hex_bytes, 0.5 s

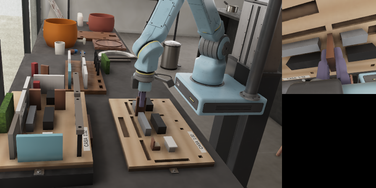R 48 438 939, 0 100 0, -22 0 98, 10. Base. Camera 508, 4 40 92, 99 -11 0

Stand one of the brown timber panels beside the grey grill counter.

8047EC834800800800B0B800800800
